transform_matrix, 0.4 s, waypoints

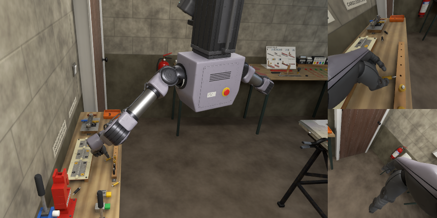R 454 -396 1216, 0 0 -100, 100 0 0, 96, tips 15 -12 123, 26 105 124, 5 106 125, -16 106 122, -40 102 103. L 289 463 894, -5 -46 -89, -97 -18 15, 11, tips 15 -29 124, 22 -65 126, 5 -44 74, -11 -40 66, -27 -38 59. Base. Camera -965 788 1892, 77 -43 -46, -46 -88 5
right matrix: 0.000 1.000 0.000 0.454 1.000 0.000 0.000 -0.396 0.000 0.000 -1.000 1.216; gripper: 0.096; thumb: 0.015 -0.012 0.123; index: 0.026 0.105 0.124; middle: 0.005 0.106 0.125; ring: -0.016 0.106 0.122; little: -0.040 0.102 0.103
left matrix: 0.231 -0.972 -0.049 0.289 -0.867 -0.183 -0.463 0.463 0.441 0.150 -0.885 0.894; gripper: 0.011; thumb: 0.015 -0.029 0.124; index: 0.022 -0.065 0.126; middle: 0.005 -0.044 0.074; ring: -0.011 -0.040 0.066; little: -0.027 -0.038 0.059
base: 0.000 0.000 0.000

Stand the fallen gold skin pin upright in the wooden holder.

left matrix: 0.242 -0.969 -0.052 0.288 -0.865 -0.192 -0.464 0.463 0.439 0.157 -0.884 0.863; little: -0.027 -0.037 0.059
